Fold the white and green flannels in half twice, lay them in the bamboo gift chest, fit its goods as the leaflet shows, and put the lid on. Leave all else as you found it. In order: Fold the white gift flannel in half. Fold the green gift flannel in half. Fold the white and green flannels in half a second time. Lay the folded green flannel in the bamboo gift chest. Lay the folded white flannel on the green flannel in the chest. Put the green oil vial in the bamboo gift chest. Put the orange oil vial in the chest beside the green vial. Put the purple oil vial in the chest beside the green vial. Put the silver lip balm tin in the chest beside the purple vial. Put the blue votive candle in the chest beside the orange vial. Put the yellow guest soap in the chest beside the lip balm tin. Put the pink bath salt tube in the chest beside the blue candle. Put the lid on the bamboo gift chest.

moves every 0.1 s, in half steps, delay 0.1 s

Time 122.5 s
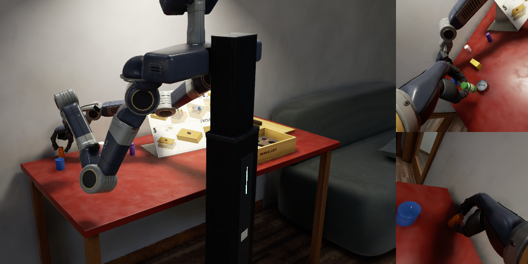C518 R346660677475597503404474511026t515524624i524565626m506566625r490540567l479539560e462610678 L384634621499600506515506401014t515470624i524440625m506443625r489457556l478458551e419638547

Rt500505500i500494500m500495500
Rt500505500i500494500m500495500
Rt500500499i500498500m500495500
Ri500499499m500495500
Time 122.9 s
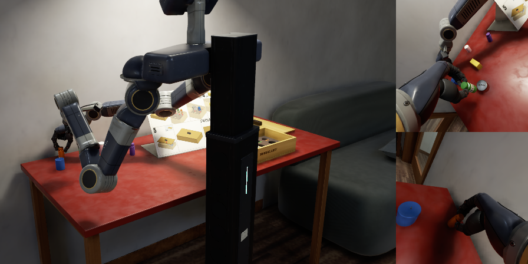C518 R346660676475597503404474511019t515527625i524561626m506560625r490540567l479539560e462610678 L384634621499600506515506401014t515470624i524440625m506443625r489457556l478458551e419638547

Rm500495500
Rt500501500m500497500
Rt500506500i499496499m500499499r500500499l500500499
Rt501511499i499494499m500498498r500500497l500500498
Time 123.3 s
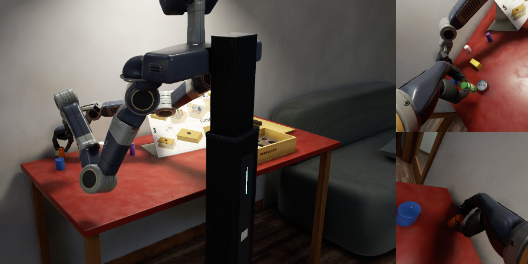C518 R346660677474597503404474511019t515525624i524560625m506557626r490540567l479539560e462610678 L384634621499600506515506401014t515470624i524440625m506443625r489457556l478458551e419638547

Rt501513497i499493498m500496497l500500497
Rt501510498m500496498r500500497l501500497
R502496500t501507498i499495498m500497498r500500497
R502492500m500497499r500500497l501501498
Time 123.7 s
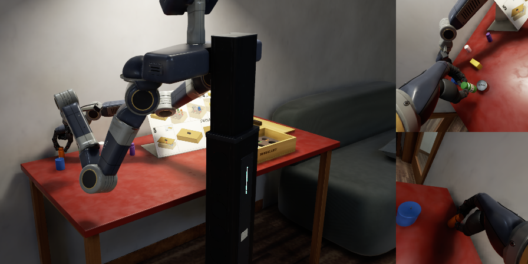C518 R346660677475597503404474511016t515527624i524559625m506557625r490540563l479539556e462610678 L384634621499600506515506401014t515470624i524440625m506443625r489457556l478458551e419638547

R504484500t501508498r500500497l500500498
R504472500m500498499r500500497l500500498
R504450500l500500498
R506428499
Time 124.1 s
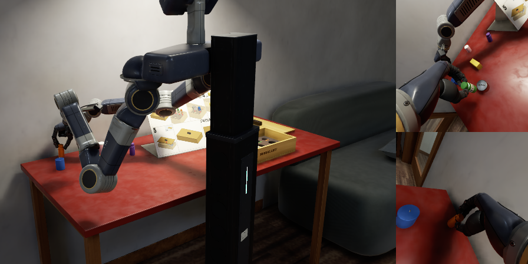C518 R346654676474597503404474511017t515527624i524559625m506557625r490540559l479539554e462609679 L384634621499600506515506401014t515470624i524440625m506443625r489457556l478458551e419638547

R528420497500496498500r500501498l500501498e515484535
R554424493500490496500e535492547
R581450488500484496500e555514547
R601478484499478494500t501510498i499494499m500497499r500501499l500501499e568530542
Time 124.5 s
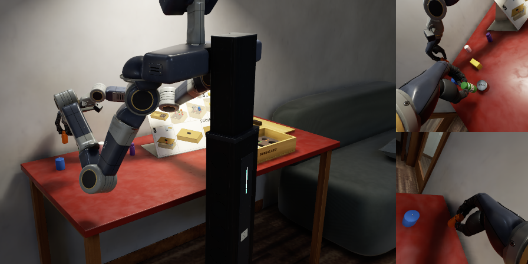C518 R356639675476597502403476504017t515527624i524559625m506557625r490541558l479540552e470609689 L384634621499600506515506401014t515470624i524440625m506443625r489457556l478458551e419638547

R607492484499476494500t501511497i499494498e574532537
R607494484501476494500t501512497i499493498m500496498r499501499l500501499
R607494484501476492500r499501499
R607494484499476492500
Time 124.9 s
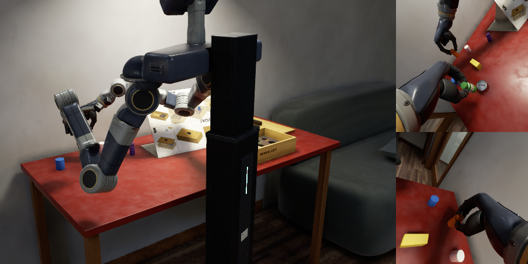C518 R380637672480598499403480487016t515527624i524559626m507557625r490542556l478542551e487616695 L384634621499600506515506401014t515470624i524440625m506443625r489457556l478458551e419638547

R609496483499478492500r500501499
R609494483501478492500e571518511
R607494482501476492500e569512509
R605496482499476492500e569514503
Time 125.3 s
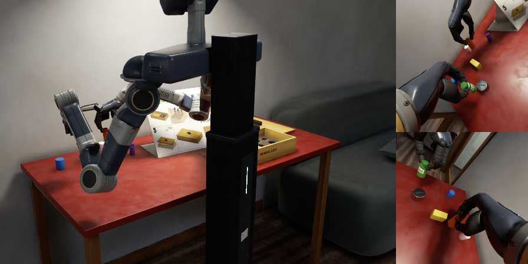C518 R400635669484599497405484473016t515527624i524559626m507557625r490543556l478542551e500620697 L384634621499600506515506401014t515470624i524440625m506443625r489457556l478458551e419638547

R603496482499478492500e566514498
R595494483499480494500e560512494
R577494487499482494500
R557498490499486494500
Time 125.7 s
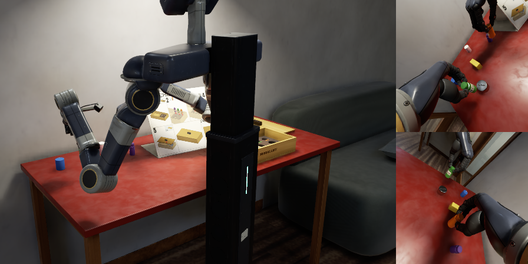C518 R422634665488599495410487458016t515527624i524559626m507557625r490543556l478542551e515623696 L384634621499600506515506401014t515470624i524440625m506443625r489457556l478458551e418638547

R532500495500492496500
R512500497t501509498i498494498m499497499
Rt501508498m499498499r500501500
Ri499495498
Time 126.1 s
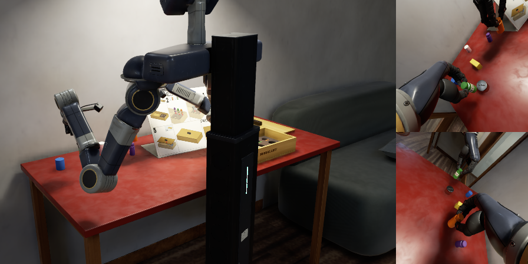C518 R428634664490599495412489454016t515527624i524559626m506557625r490543556l478542551e520624695 L384634621499600506515506401014t515470624i524440625m506443625r489457556l478458551e418638547

hold
B496494494
B488484484
B480473474
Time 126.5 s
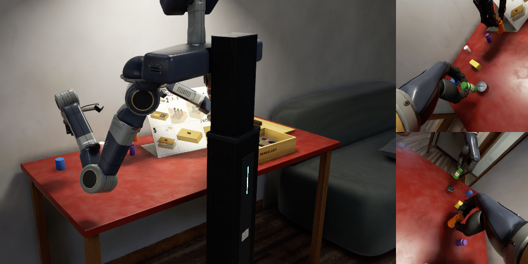C518 R430634665491599495411490455016t515527624i524559625m506557625r490543556l478542551e521624696 L386635623500600506514506401014t515470624i524440625m506443625r489457556l478458551e419638548

B473464466
B468458459
R504498500500500502500 B465454455
B464453455
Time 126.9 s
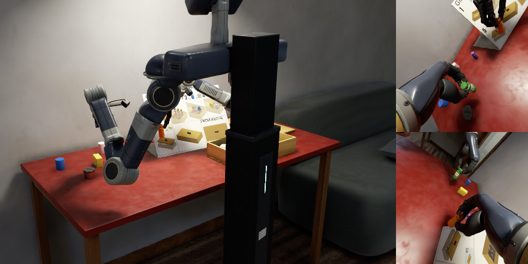C518 R465634681490599496406489467016t515527624i524559625m506557625r490543556l478542551e561624698 L416634645500600506501506400014t515470624i524440625m506443625r489457556l478458551e439638567

Rm501499500 B465455457
B469460460
B475467467
Lt502489498i499508498 B482476476
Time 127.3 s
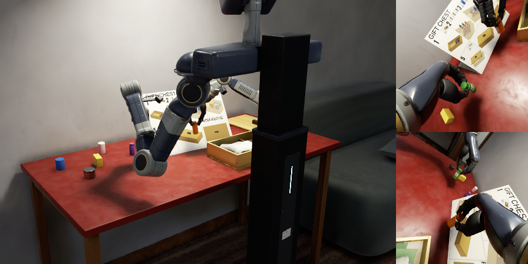C518 R500634691488599497403488479017t515527624i524559625m507558625r490543556l478542551e596624697 L446634661500600506489506401014t515470624i524440625m506443625r489457556l478458551e459638581

B490487487
hold
hold
hold
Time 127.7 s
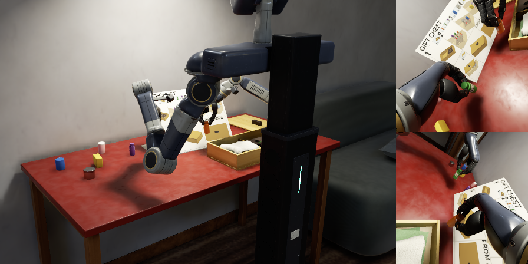C518 R504634692489599498403489481017t515527624i524559625m507558625r490543556l478542551e602624696 L451634663501600506487506401013t515470625i524440626m506443625r489457556l478458551e463638583

hold
hold
hold
hold
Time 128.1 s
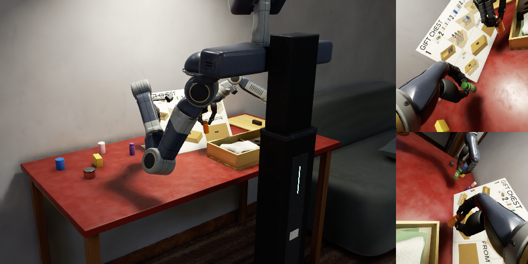C518 R505634692489599498403489481017t515527624i524559625m507558625r490543556l478542551e602624696 L451634663501600506487506401013t515470625i524440626m506443625r489457556l478458551e463638583

hold
hold
hold
R528498515 L531498513500502500500
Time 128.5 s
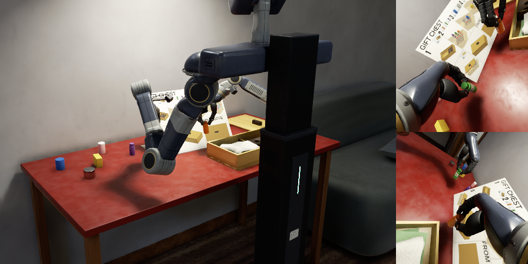C518 R505634692489599498403489481017t515527624i524559625m507558625r490543556l478542551e602624696 L451634663501600506487506401013t515470625i524440626m506443625r489457556l478458551e463638583

R555498533 L563500528500506500500
R574498543 L584500536500508502500
R583500548t502508498i498494498 L592500541500510502500
R583500552e551496469 L595502543500510500500
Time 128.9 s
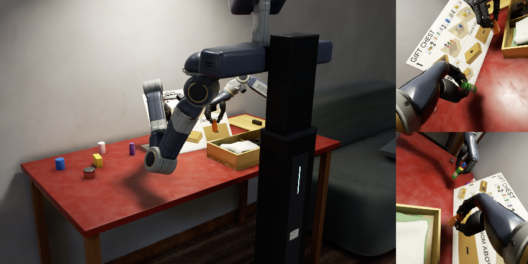C518 R520634701488599498403488481017t515527624i524559625m507558625r490543556l478542551e612626688 L468635671501600506481506402013t515470625i524440626m506443625r489457556l478458551e464638588

R583500552t502510498i498493498m499497499e546492475 L595502543500508500500
R583500552t502511498i499492498e540492478 L595500543502508500500
R583498552t502510498i499493498e534490481 L595500543502510500500
R585498552t502508498m500499500e531488483 L595502543500510500500
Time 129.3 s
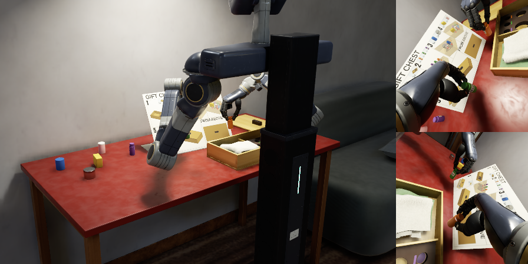C518 R538634713488599498403488481016t516527624i524559626m506557625r490543556l478542551e622625682 L489635681501600505474505404013t515470625i524440626m506443625r489457556l478458551e464636598

R585500550t501508498e529486487 L595502543500510500500
R583500550e527482493 L595500543502510500500
R583498552i499494498e524480500 L594500541502508500500t502489497i498508497m500503499
R583498552e522478504 L592500541502508500500
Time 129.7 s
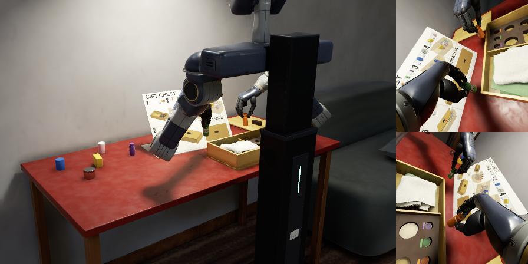C518 R557634725488599498403488481016t515527624i524559626m506557626r490543556l478542551e628621680 L510636691501600505467505406013t515470625i524440626m506443625r489457556l478458551e466631612

R583498550e521476506 L592500541502510500500
R583498550e519472508 L592500541502510500500
R581498548e517470512 L592500541502510500500
R577498547e516470517 L593500543502510500500
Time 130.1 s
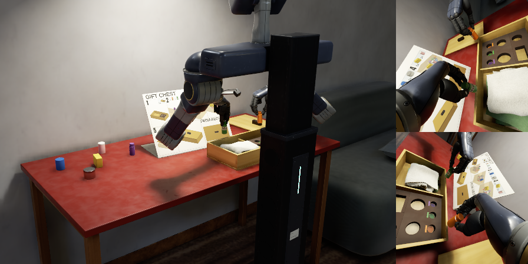C518 R576634737488599498403488481016t515527624i524559626m506557626r490543556l478542551e632615682 L531636701501600505460505409013t515470625i524440626m506443625r489457556l478458551e473625626

R571498543e512470519 L593502543500508500500
R558498535e508474517 L593500543500508500500
R543498524e503480514 L592500541502510500500
R521498510e501488508 L592502541502510500500
